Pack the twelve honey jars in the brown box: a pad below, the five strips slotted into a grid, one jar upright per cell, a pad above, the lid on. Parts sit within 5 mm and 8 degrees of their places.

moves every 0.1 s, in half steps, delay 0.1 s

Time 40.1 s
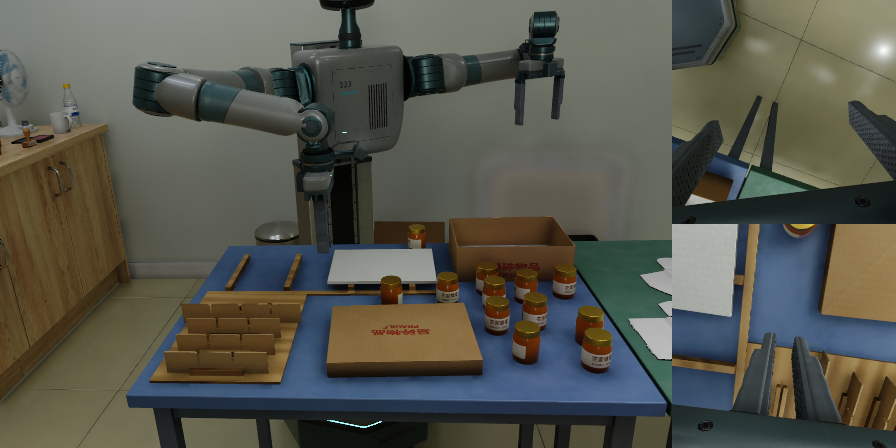C520 R483619529501600500491500400017e404535555 L645585673500600500590500544128e659549751

R357502456
R359502455500500500503
R359510455e424518559
R364524458e435524553
R385552464e453526540
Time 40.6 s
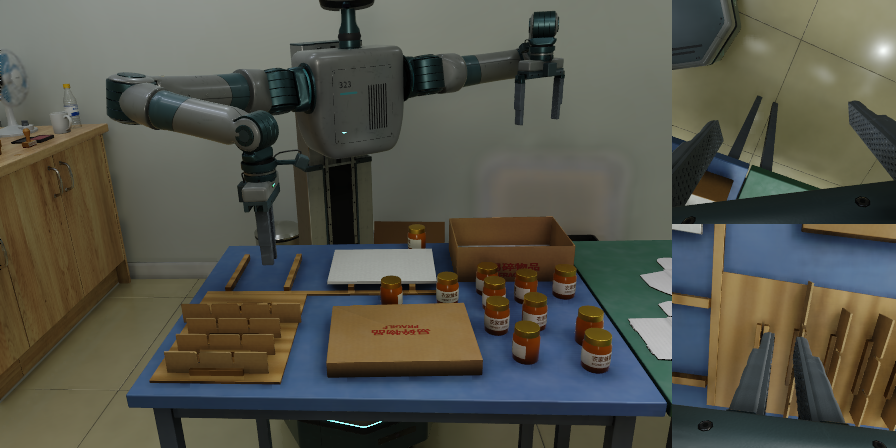C520 R456621520501600500492500400020e386540567 L645585673500600500590500544128e659550750

R410576474
R443582483
R469566492
R489540499
hold
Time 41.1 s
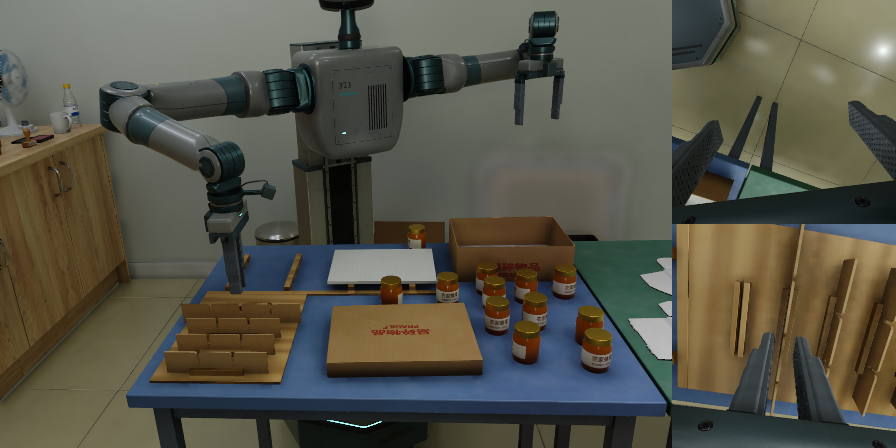C520 R444635516501600501492501400020e382545570 L645585673500600500590500544128e659550750

R498504501
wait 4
R501498502
R503498503
hold
hold
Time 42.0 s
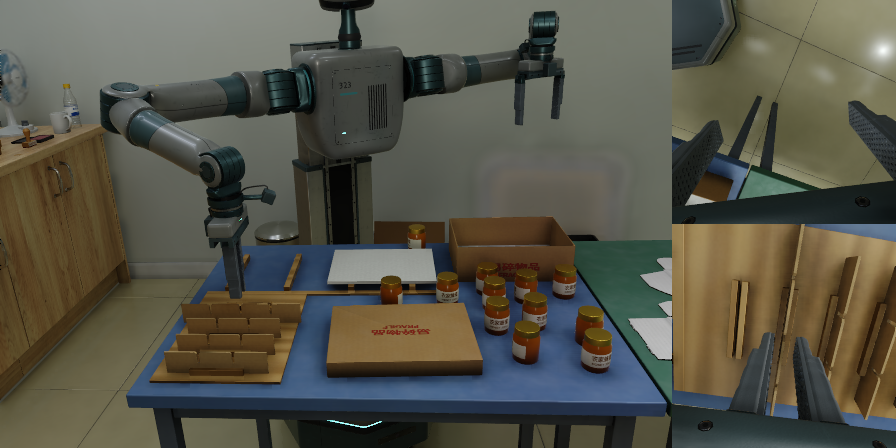C520 R444635516500600500492500400020e382545570 L645585673500600500590500544128e659550750

hold
R498500501
R498510501
R500522500
R500540500
R500552503
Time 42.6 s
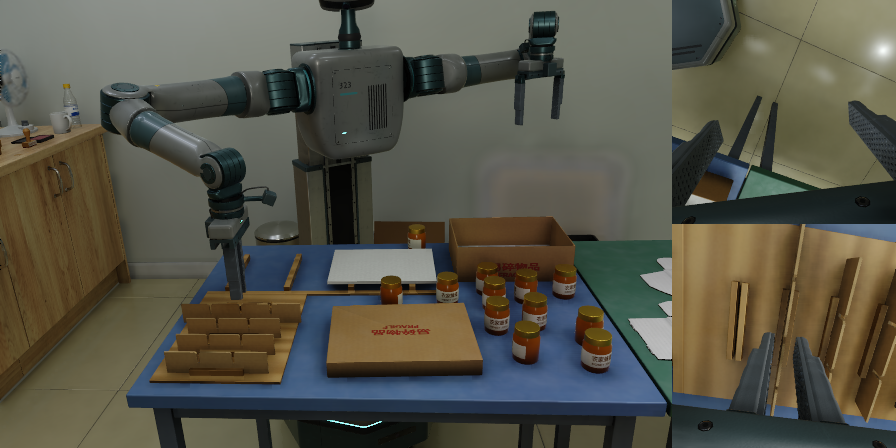C520 R444637516500600500492500400020e383546569 L645585673500600500590500544128e659550750

R500552503
R500544503
R500526500
hold
hold
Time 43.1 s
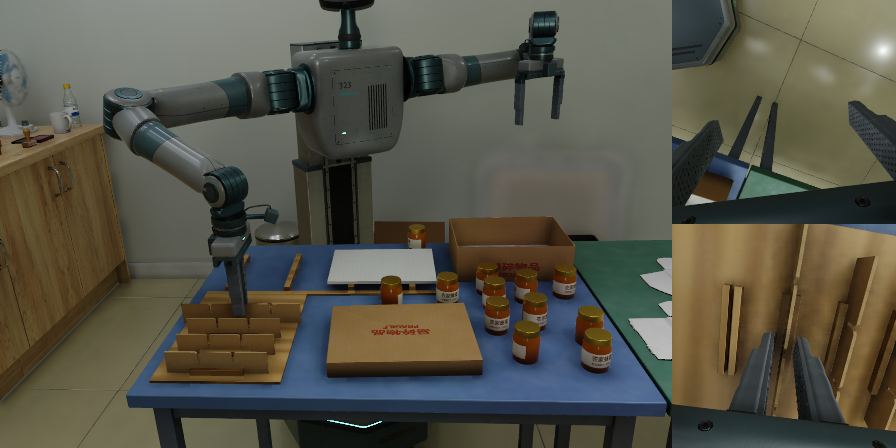C520 R444646516500600500492500400020e384548568 L645585673500600500590500544128e659550750

R498500501500500500480
hold
hold
hold
hold
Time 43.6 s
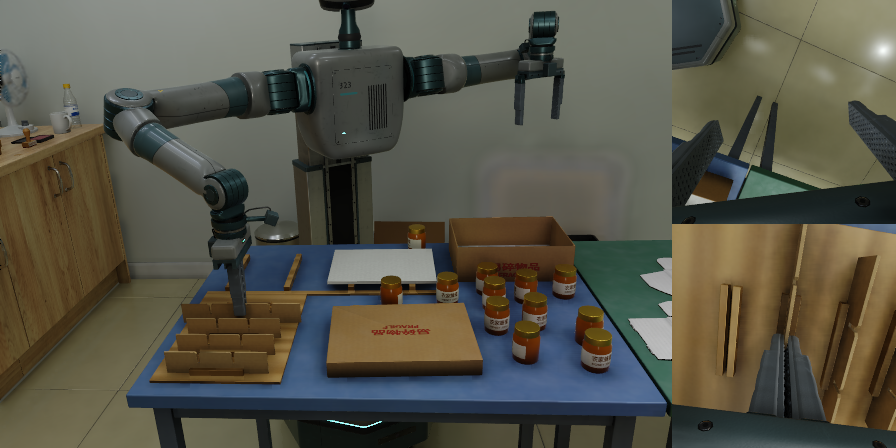C520 R444646516500600500491500400002e384548568 L645585673500600500590500544128e659550750

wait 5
R500482503
R500462503e497486503
R500422503e491474511
R500390503e489468512
R504366505e487462516
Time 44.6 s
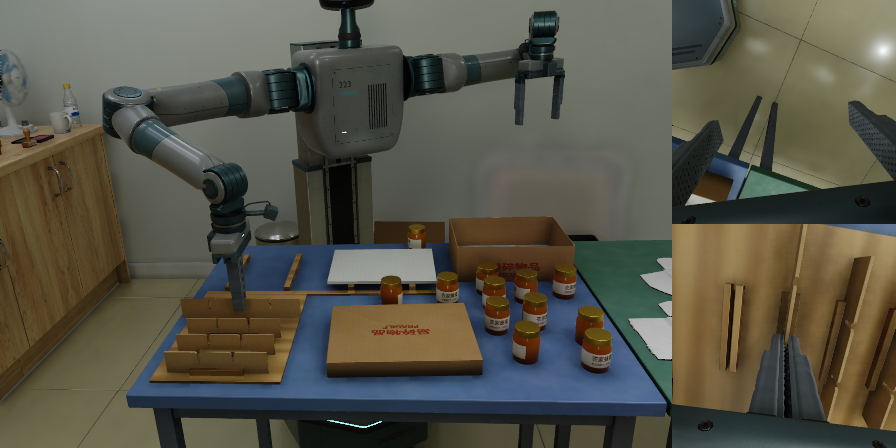C520 R444640516500600500492500400002e382545570 L645585673500600500590500544128e659549751

R512358508
R541372520501502502500
R575396536501504502500
R607432548
R625464557500504500500
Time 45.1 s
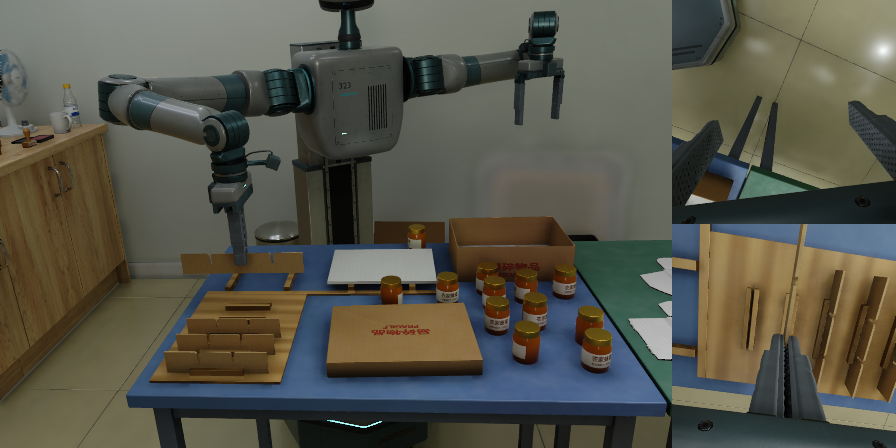C520 R451615519500600500490500400002e384538569 L644585673500600500590500544128e659550750

R634488562500504500500
R638500563502506499500e584472439
R638504563502506499500e596468437
R640504562502506499500
R638504563500506497500
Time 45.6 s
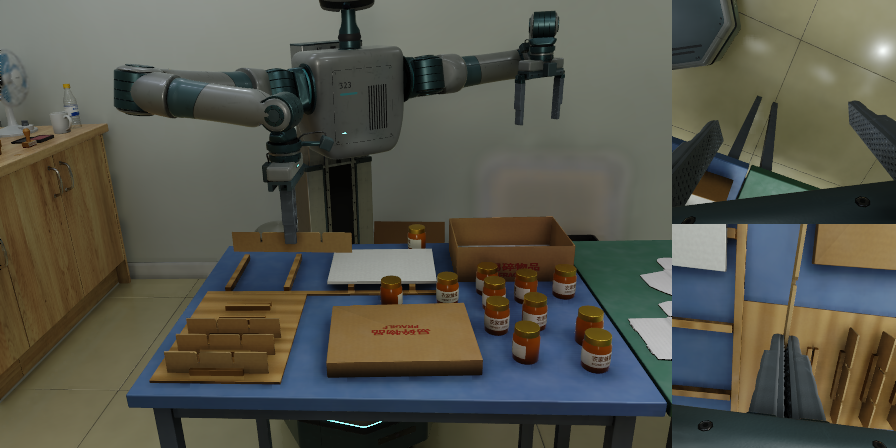C520 R478613531499600500487500401002e401532557 L645585673500600500590500544128e659549750

R640506565
R638504563500506497500e628482446
R638504563e632480451
R638504563500506500500
R638506563
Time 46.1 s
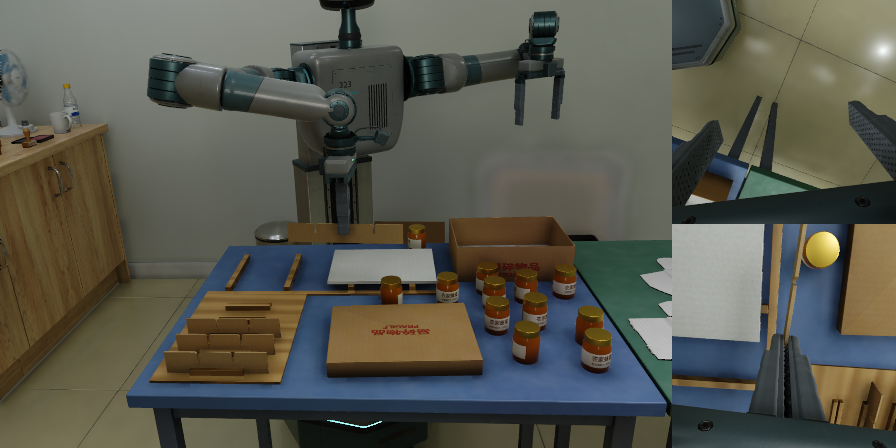C520 R506614543500600500483500401002e426528546 L645585673500600500590500544128e659549751

R638504563500506500500
R638504563500506497500e646494478
R637504562500506497500e649494486
R637504562500506497500e651496495
R637504562e652500502
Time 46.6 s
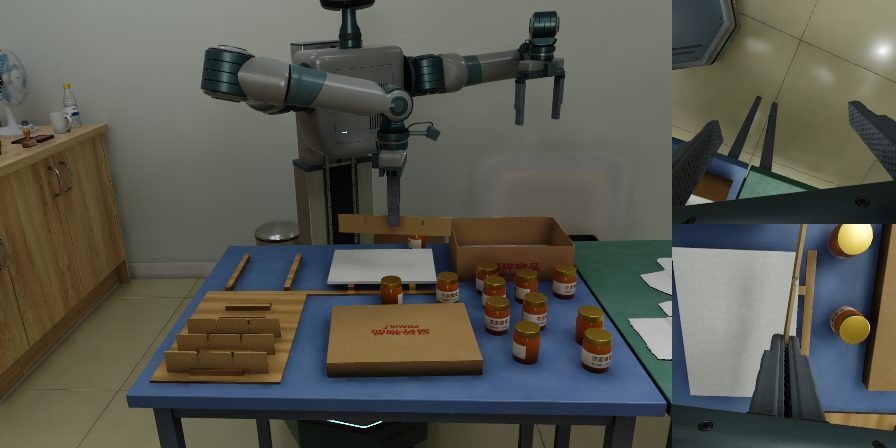C520 R533615555499600500479500402002e455527542 L645585673500600500590500544128e659549751

R637504562499504498500e651502511
R637504562499506498500e649508517
R637506562e648510526
R638504563500506497500e644512533
R637504562e643512541
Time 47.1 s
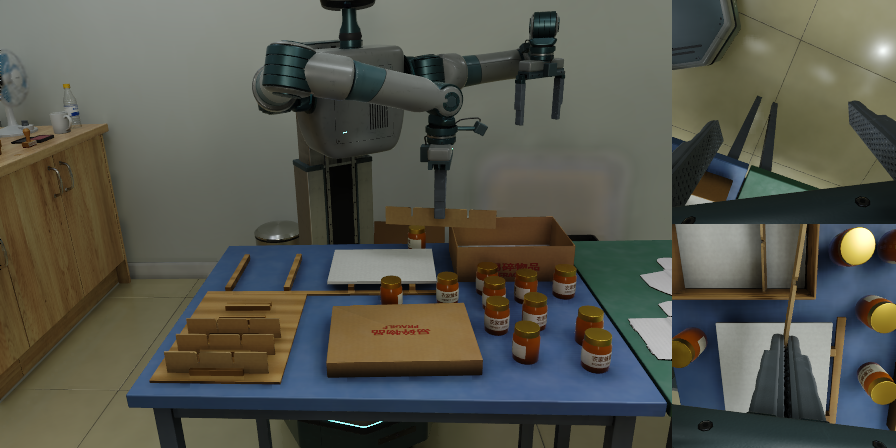C520 R561617567499600500476500403002e485527546 L645585673500600500590500544128e659549751

R637504562500506497500
R637506562
R634512562500506497500
R626518558499504498500
R596526544499504498500
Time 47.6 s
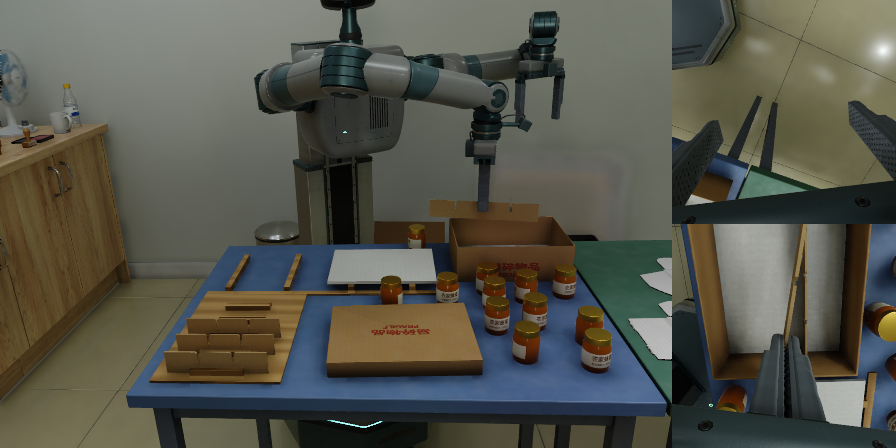C520 R589618579499600501472500404002e512531556 L645585673500600500590500544128e659549751

R562532529
R530524514
hold
R501504502
hold
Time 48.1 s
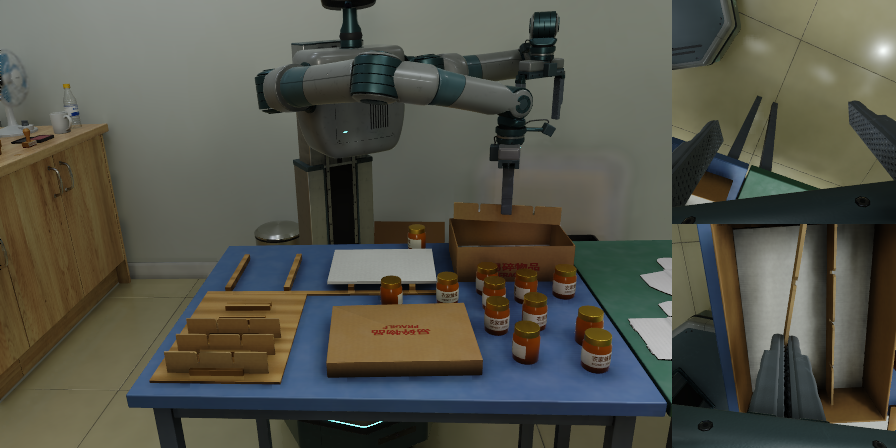C520 R600623584500600500471500404002e520535561 L645585673500600500590500544128e659549750

hold
hold
R497514500
R497532500500498500500
R497558500500486500500
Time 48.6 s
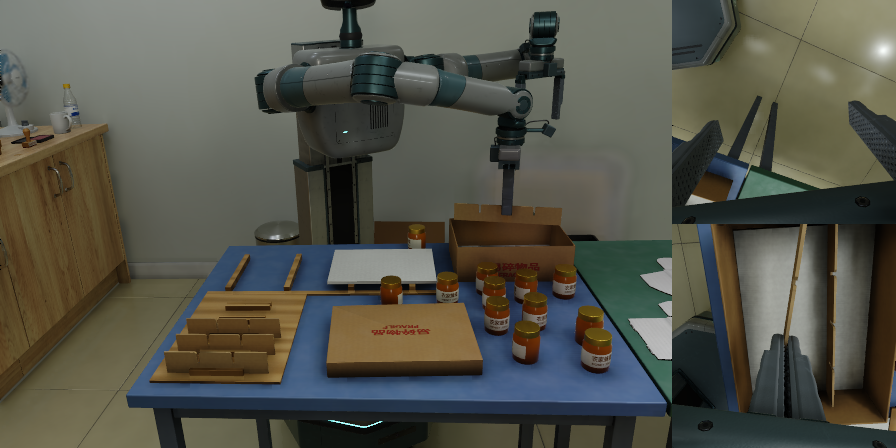C520 R600624584500600500471500404002e520537561 L645585673500600500590500544128e659549751

R497574500499474498500
R497584500499466498500
R496584501499468498500
R497572503500478500500
R497556503500488500500
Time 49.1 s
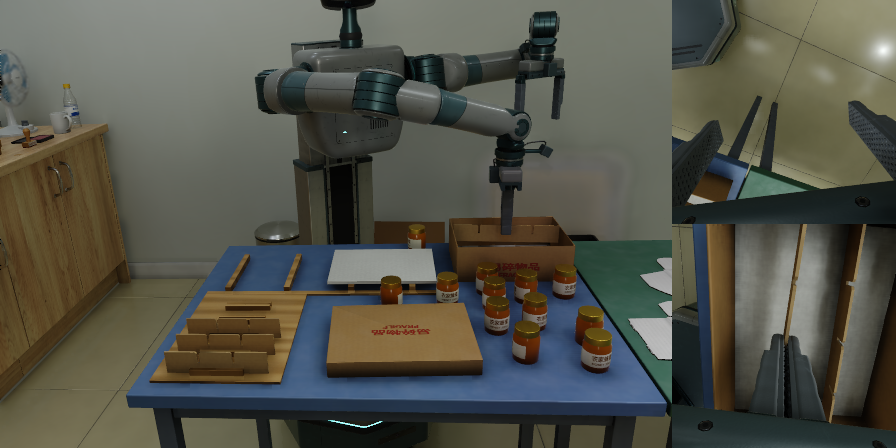C520 R600639584500600500488500401002e522547561 L645585673500600500590500544128e659549750

R498534501
hold
hold
hold
R498498501
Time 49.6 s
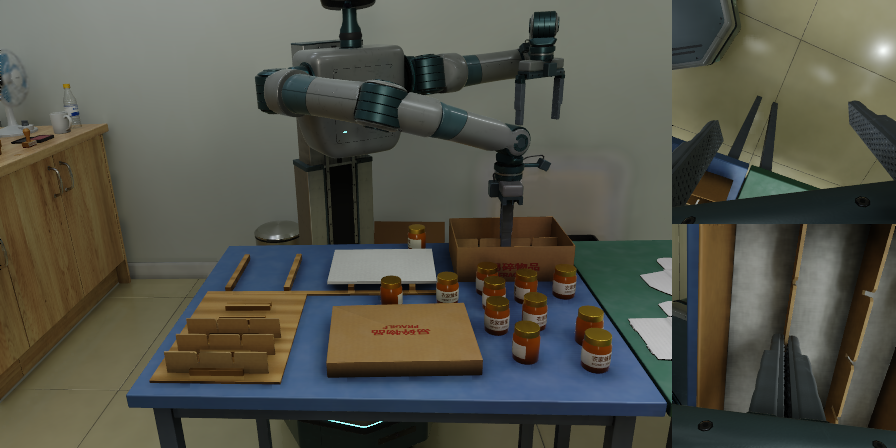C520 R600645584500600500491500400002e522550561 L645585673500600500590500544128e659549751

hold
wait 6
R497498500500500500512
hold
hold
hold
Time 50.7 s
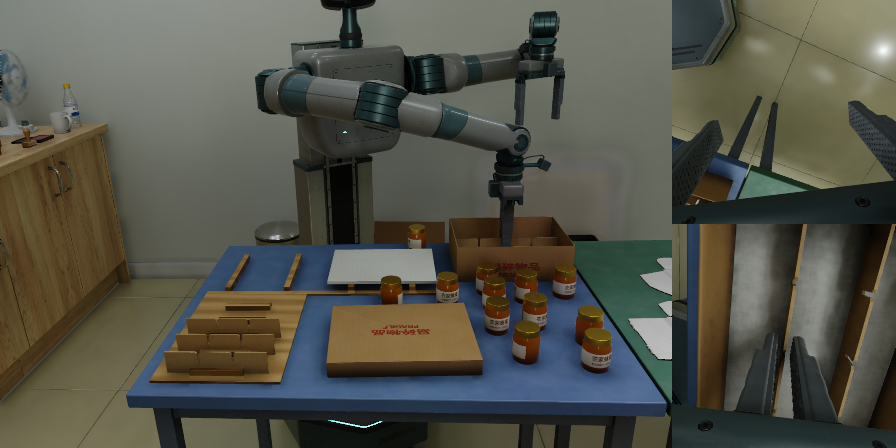C520 R600645584500600500491500400014e522550561 L645585673500600500590500544128e659549751

R497494503
R496480501
R497458500
R497420500
R493390498
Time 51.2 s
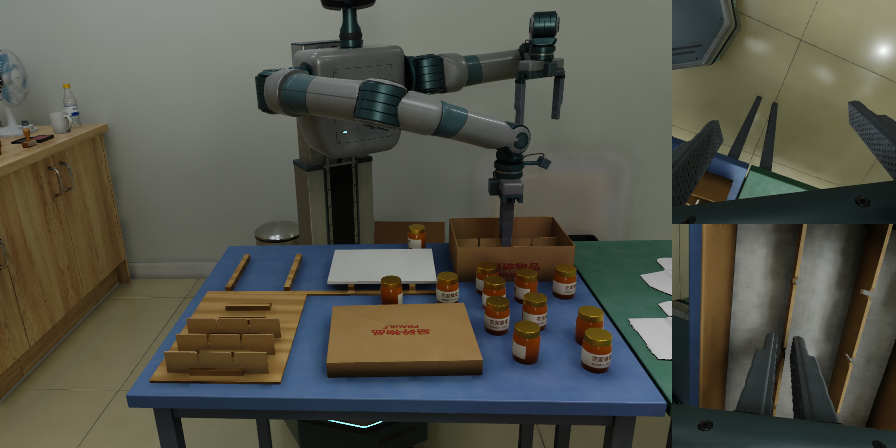C520 R600642584500600500491500400014e522547561 L645585673500600500590500544128e659549751

R475370490
R452376478
R420406458
R391440443
R373472432
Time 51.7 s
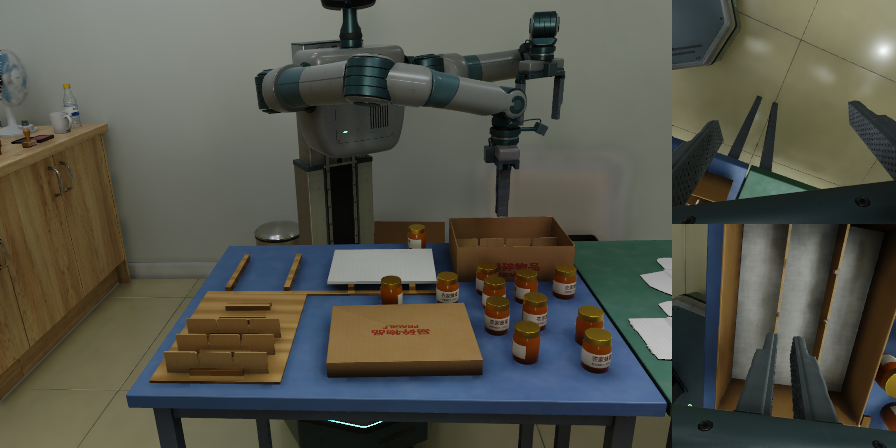C520 R592620580500600499491499400014e510533555 L645585673500600500590500544128e659549750

R365488428
R362498428e368488450
R362500428
R361500427
R361500427500500500503
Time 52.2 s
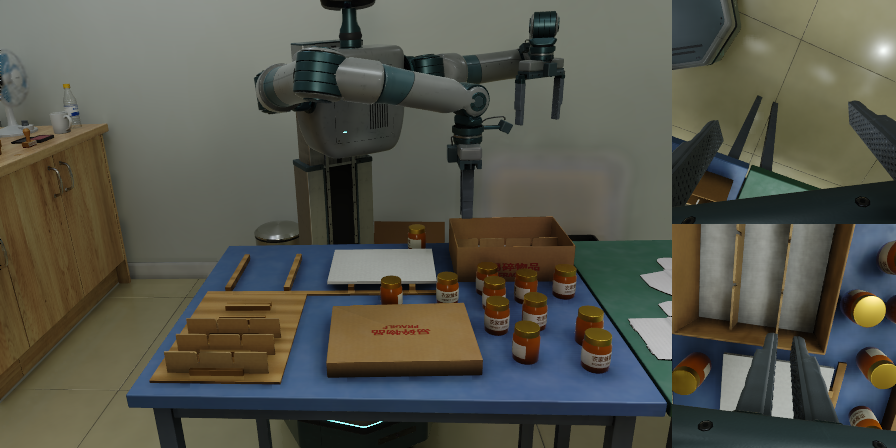C520 R566618565500600500491500400014e483530544 L645585673500600500590500544128e659549751

R361500427
R361502427e362500486
R361502427
R364502427
R362500428
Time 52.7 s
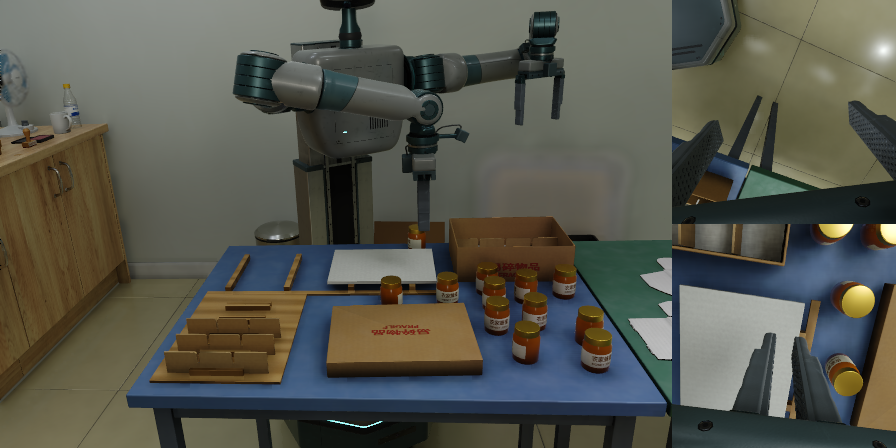C520 R539618550501600500491500400017e454530541 L645585673500600500590500544128e659549751

R361500427
R361500427e372510520
R361502427e377510526
R364502427e384508531
R363502425
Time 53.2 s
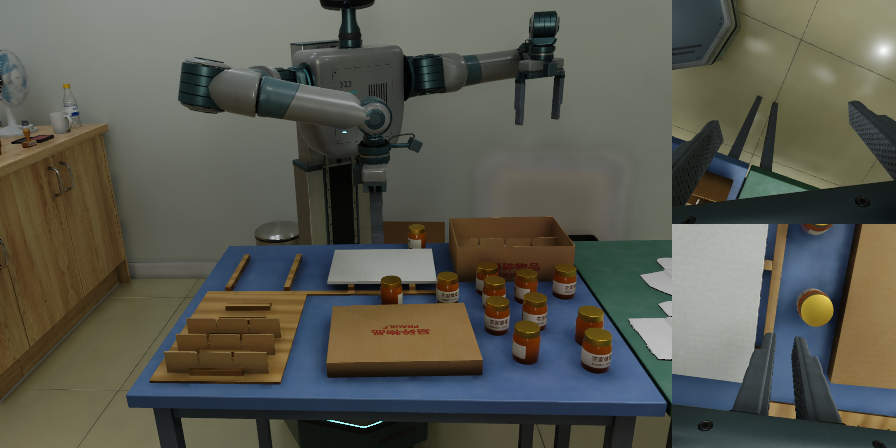C520 R513619535501600500491500400017e427533545 L645585673500600500590500544128e659549751

R363500425
R361500427
R361500427
R362502428e420514539
R364502427
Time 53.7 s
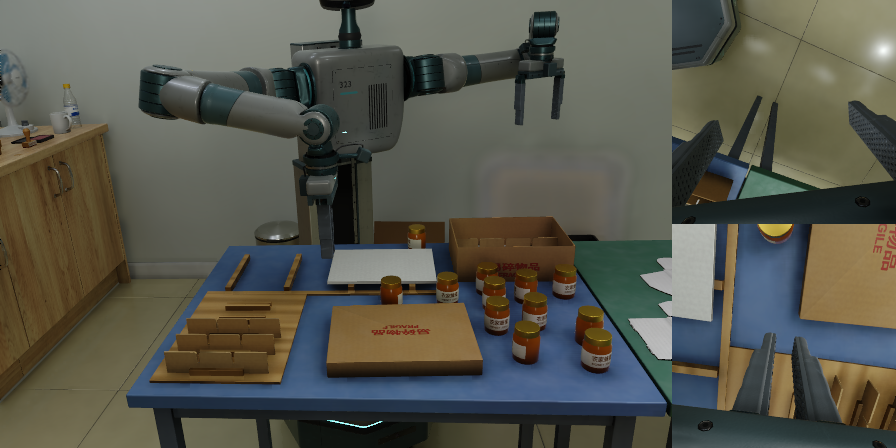C520 R486619520501600500491500400017e406536553 L645585673500600500590500544128e659549751

R362502428500500503503
R362508428
R368520431
R386548440
R409574452e482530510
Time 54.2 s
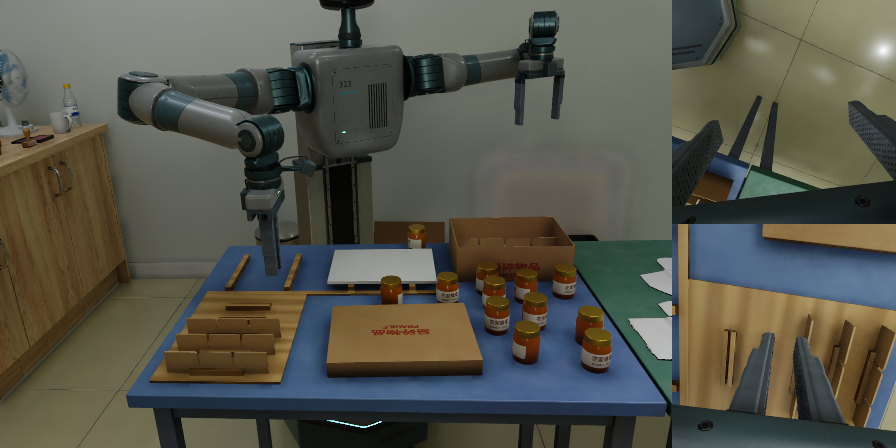C520 R459621506500600501491501400020e394540560 L645585673500600500590500544128e659549751

R443580470e496526501
R469570485
R488542495
hold
hold
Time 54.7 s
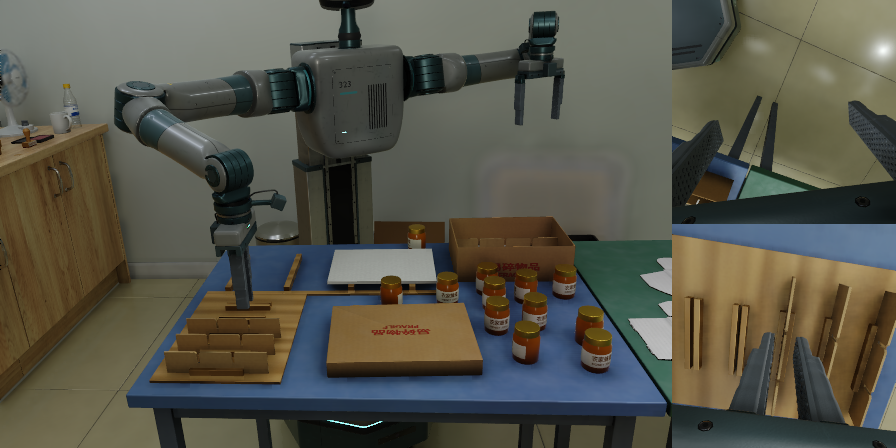C520 R450634500500600501491501400020e394544560 L645585673500600500590500544128e659549751

hold
R500500503
R501510502
R501522502
R501540502
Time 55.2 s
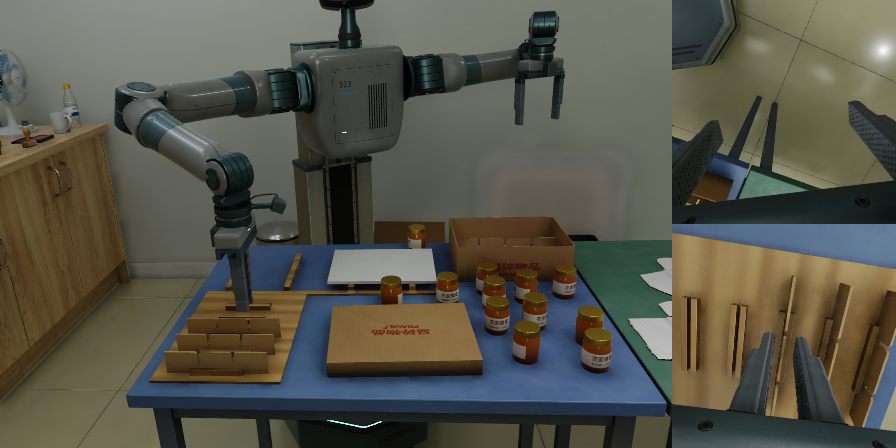C520 R450635500500600500491500400020e394545560 L645585673500600500590500544128e659549751

R498552501
R500552500
R498544501
R500528500
hold
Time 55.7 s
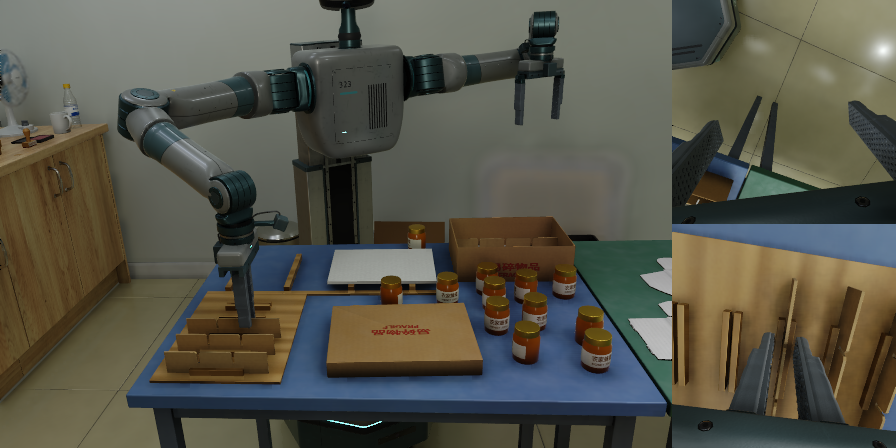C520 R450645500500600500491500400020e396548559 L645585673500600500590500544128e659549751

hold
R500498503499500498480
hold
hold
R498498501500500500500
